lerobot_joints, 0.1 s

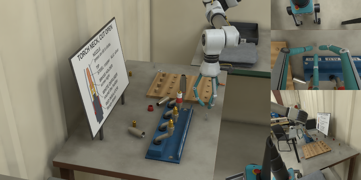R joints 64 11 -101 111 60 -86 49, 371 118 82, 0 0 -100, 57 82 0, 22, tips 0 -18 199, 15 8 200, -15 9 200. Torso joints 503. Base. Camera 394 1449 869, 18 -86 -48, -98 -20 -2
{"j1.pos": 63.8, "j2.pos": 11.1, "j3.pos": -100.9, "j4.pos": 111.3, "j5.pos": 60.0, "j6.pos": -85.6, "j7.pos": 48.6, "grip.pos": 13, "thumb_x.pos": 0.0, "thumb_y.pos": -17.8, "thumb_z.pos": 199.4, "index_x.pos": 15.5, "index_y.pos": 8.4, "index_z.pos": 199.8, "middle_x.pos": -15.1, "middle_y.pos": 8.8, "middle_z.pos": 199.6, "t1.pos": 502.9, "forward.pos": 0.0, "left.pos": 0.0, "turn_left.pos": 0.0}

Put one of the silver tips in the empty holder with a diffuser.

{"j1.pos": 61.9, "j2.pos": 11.0, "j3.pos": -102.6, "j4.pos": 109.4, "j5.pos": 57.6, "j6.pos": -83.8, "j7.pos": 47.9, "grip.pos": 13, "thumb_x.pos": 0.0, "thumb_y.pos": -17.8, "thumb_z.pos": 199.4, "index_x.pos": 15.8, "index_y.pos": 8.6, "index_z.pos": 199.9, "middle_x.pos": -15.4, "middle_y.pos": 8.9, "middle_z.pos": 199.7, "t1.pos": 502.9, "forward.pos": 0.0, "left.pos": 0.0, "turn_left.pos": 0.0}
